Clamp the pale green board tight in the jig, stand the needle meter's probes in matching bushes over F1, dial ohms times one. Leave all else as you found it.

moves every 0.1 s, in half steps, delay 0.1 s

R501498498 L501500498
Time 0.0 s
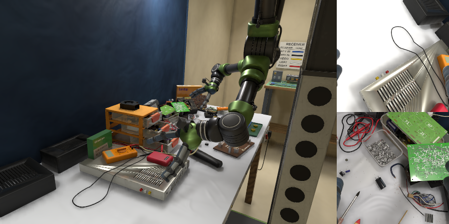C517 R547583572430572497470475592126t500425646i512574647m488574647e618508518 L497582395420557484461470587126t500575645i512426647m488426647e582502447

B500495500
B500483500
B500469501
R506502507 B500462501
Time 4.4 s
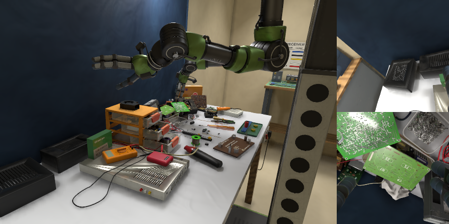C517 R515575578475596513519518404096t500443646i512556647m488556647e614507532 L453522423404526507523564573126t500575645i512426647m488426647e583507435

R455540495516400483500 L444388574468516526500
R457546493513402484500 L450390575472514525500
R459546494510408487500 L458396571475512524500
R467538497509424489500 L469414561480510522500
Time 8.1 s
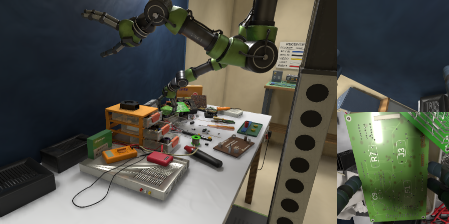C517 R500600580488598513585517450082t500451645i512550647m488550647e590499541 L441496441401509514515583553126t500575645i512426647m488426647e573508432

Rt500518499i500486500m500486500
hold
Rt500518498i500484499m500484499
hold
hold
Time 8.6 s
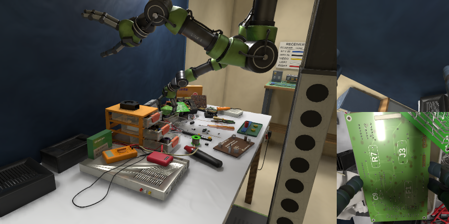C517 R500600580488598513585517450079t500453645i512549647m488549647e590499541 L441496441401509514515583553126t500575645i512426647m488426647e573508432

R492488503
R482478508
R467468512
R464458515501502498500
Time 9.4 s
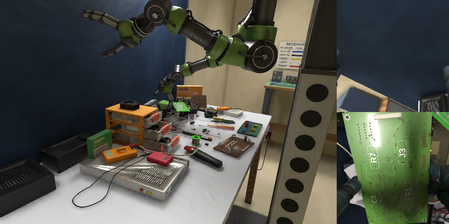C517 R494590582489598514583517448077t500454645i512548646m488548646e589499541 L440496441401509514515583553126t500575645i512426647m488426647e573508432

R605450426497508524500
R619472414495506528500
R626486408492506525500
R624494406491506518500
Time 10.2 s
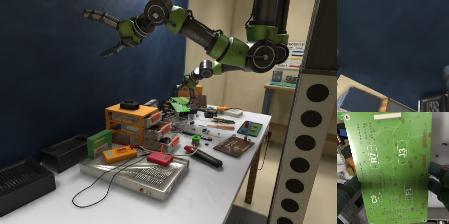C517 R526579558474596509575526439077t500454645i512548646m488548646e636507527 L441496441401509514515583553126t500575645i512426647m488426647e573508432

R605554417485506464500
R592572427488504461500
R573574443490504466500
R553562459493502474500
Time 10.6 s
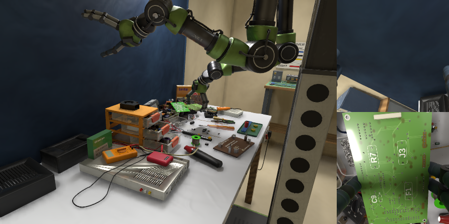C517 R545588543493600501576506435077t500454645i512548646m488548646e644506528 L441496441401509514515583553126t500575645i512426647m488426647e573508432

R534540475496502483500 L503498499
hold
hold
hold
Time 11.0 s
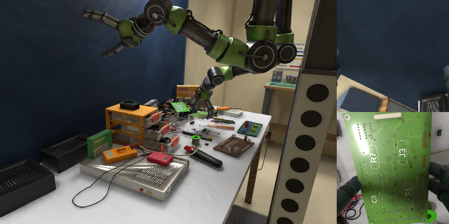C517 R551594539502600498575497434077t500454645i512548646m488548646e643506529 L441496441401509514515583553126t500575645i512426647m488426647e573508432

hold
hold
B497501500
B488503500
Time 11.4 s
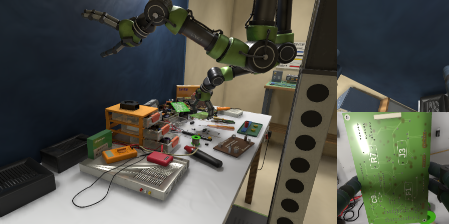C517 R551594539503600498575497434077t500454645i512548646m488548646e643506528 L441496441401509514515583553126t500575645i512426647m488426647e573508432

B474507500
R506496496500500500500 B460510500
B448513500
B441515500
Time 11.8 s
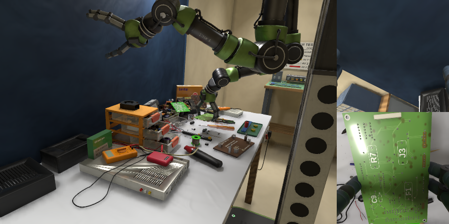C517 R561595529503600498575496434077t500454645i512548646m488548646e655506518 L451496431401509514515584553126t500575645i512426647m488426647e585508422

B438516500
B440515500
B446514500
B457511500
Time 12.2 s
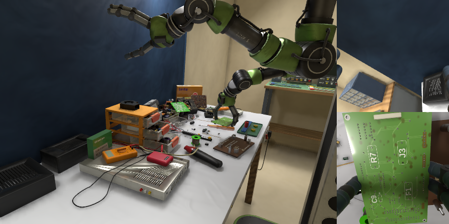C517 R579594513503600498575497434077t500454645i512548646m488548646e668506505 L469496414401508514515583553126t500575645i512426647m488426647e599508408

B470508500
B484504500
hold
hold
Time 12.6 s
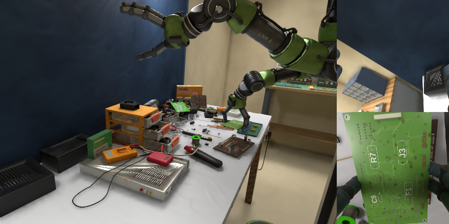C517 R587594505503600498575497434077t500454645i512548646m488548646e678506495 L477496407401508514515583553126t500575645i512426647m488426647e609508398

hold
hold
hold
hold
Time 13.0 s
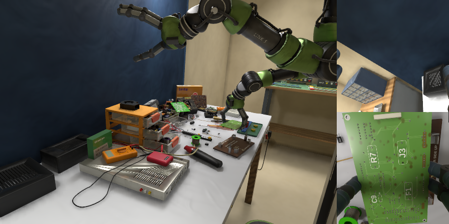C517 R586595506503600498575496434077t500454645i512548646m488548646e678506495 L476496408401509514515584553126t500575645i512426647m488426647e609508399

hold
hold
hold
hold
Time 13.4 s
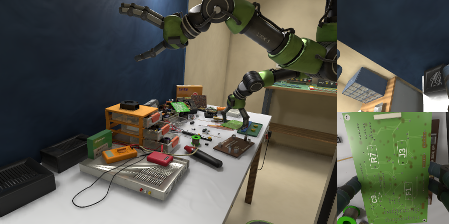C517 R587594506503600498575496434077t500454645i512548646m488548646e678506495 L476496407401509514515583553126t500575645i512426647m488426647e609508398

hold
hold
hold
R503514477503500499500
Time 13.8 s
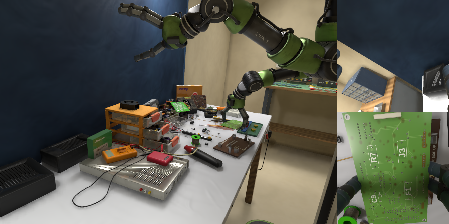C517 R586594506503600498575496434077t500454645i512548646m488548646e678506495 L476496408401509514515583553126t500575645i512426647m488426647e609508398

R501530455503500497500
R499550433506500496500
R498562424506500496500
R501566438506500496500
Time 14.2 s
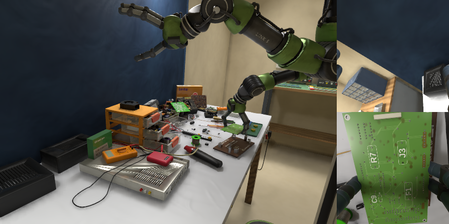C517 R586599499505600500575497434077t500454645i512548646m488548646e676507497 L476496408401509514515583553126t500575645i512426647m488426647e609508398

R501558461
R502540484
hold
hold
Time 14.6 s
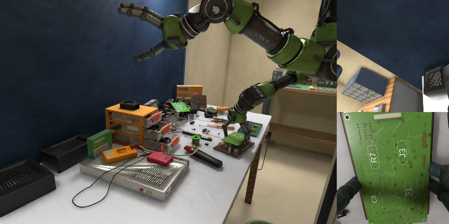C517 R586608493506600503575497434077t500454645i512548646m488548646e668507497 L476496407401509514515583553126t500575645i512426647m488426647e609508398

hold
hold
hold
R502504501
R502508501
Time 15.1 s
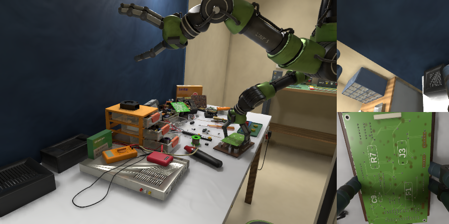C517 R586609493506600502575497434077t500454645i512548646m488548646e668507497 L476496407401509514515583553126t500575645i512426647m488426647e609508398

R502512501
R500514500
R502516501
R502516501
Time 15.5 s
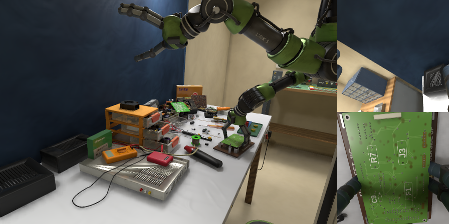C517 R586611493506600502575497434077t500454645i512548646m488548646e666507496 L476496407401509514515583553126t500575645i512426647m488426647e609508398

R502514501
R500514500
R500512500
R503510499
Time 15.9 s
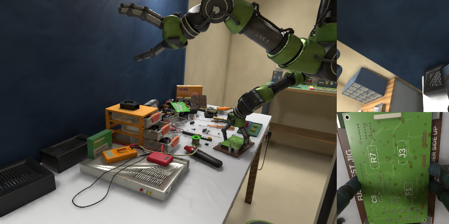C517 R586613493506600502575497434077t500454645i512549646m488548646e665508496 L476496407401509514515583553126t500575645i512426647m488426647e609508398

R503498499
hold
hold
hold
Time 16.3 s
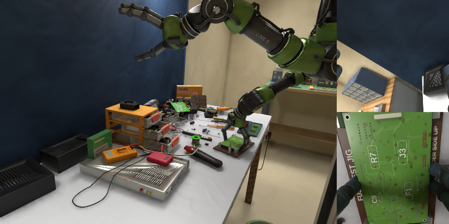C517 R586613493506600503575498434077t500454645i512549646m488548646e665508496 L476496407401509514515583553126t500575645i512426647m488426647e609508398

hold
hold
hold
R503500499
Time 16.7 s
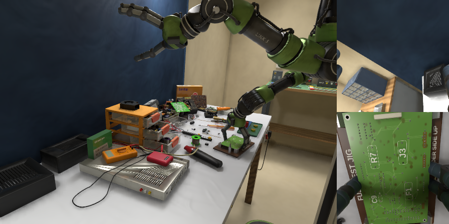C517 R586613493506600502575497434077t500454645i512549646m488548646e665508496 L476496407401509514515583553126t500575645i512426647m488426647e609508398

R503502499
R503504499
hold
hold
hold
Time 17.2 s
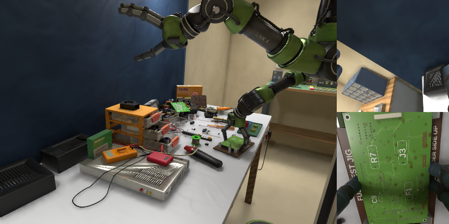C517 R586613493506600503575497434077t500454645i512549646m488548646e665508496 L476496407401509514515583553126t500575645i512426647m488426647e609508398

R502498501500500500500
hold
hold
hold
Rt500512500i500490500m500490500
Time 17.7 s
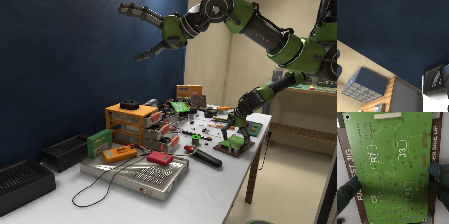C517 R586613493506600503575498434077t500454645i512549646m488548646e665508496 L476496408401509514515583553126t500575645i512426647m488426647e609508398

Rt500503500i500497500m500497500
R503500499t500499500i500501500m500501500
Rt500498500i500503500m500503500
Rt500497500i500503500m500504500
Rt500495500i500504500m500504500
Rt500489500i500508500m500507500
Rt500488500i500505500m500504500
